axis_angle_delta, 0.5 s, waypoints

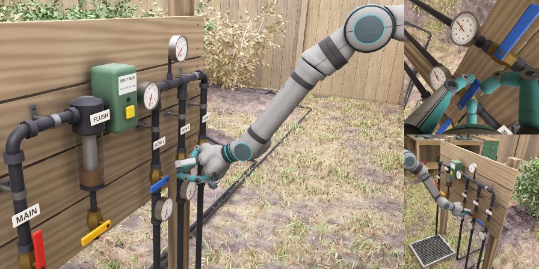R 36 -781 706, 5 -84 -53, 3 -53 85, 19, tips 0 -1 179, 25 15 132, -25 14 132. Camera 1044 -213 1242, -85 -42 -32, -45 89 3

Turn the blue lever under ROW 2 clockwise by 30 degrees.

position: 0.3 0.0 1.8; rotation: -0.94 0.01 0.35 0.1; gripper: 1.0; thumb: 0.0 0.1 0.0; index: 0.0 0.0 -0.1; middle: 0.0 0.0 0.0
